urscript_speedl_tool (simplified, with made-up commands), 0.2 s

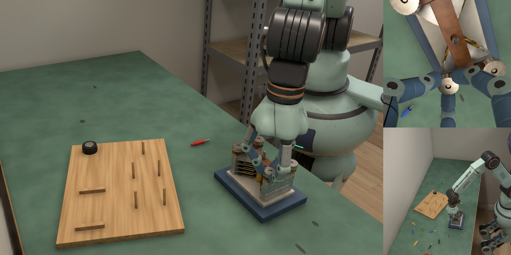R 159 400 521, 0 100 0, 93 0 -36, 16, tips 0 -15 145, 16 5 145, -14 10 146. Base. Camera 497, 2 52 86, 100 -3 0

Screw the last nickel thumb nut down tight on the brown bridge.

speedl(in_tool([0.000, 0.000, -0.003, -0.03, 0.01, 2.04]), a=5)
rq_move(229)
set_thumb([0.000, 0.000, 0.000])
set_index([-0.001, 0.008, 0.006])
set_middle([-0.002, -0.003, 0.005])
set_base([0.000, 0.000, 0.00])
